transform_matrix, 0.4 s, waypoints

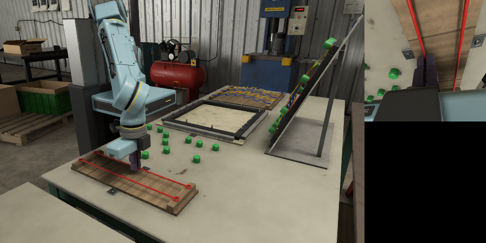R 485 -442 23, 0 -1 -100, 1 -100 1, 3. Base. Camera 908 -875 375, -50 79 -36, 84 53 0
matrix: 1.000 0.008 0.002 0.485 0.008 -1.000 -0.005 -0.442 0.002 0.005 -1.000 0.023; gripper: 0.003
base: 0.000 0.000 0.000

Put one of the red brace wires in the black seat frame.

matrix: 0.996 -0.086 0.009 0.482 -0.086 -0.996 -0.002 -0.413 0.009 0.001 -1.000 0.057; gripper: 0.000
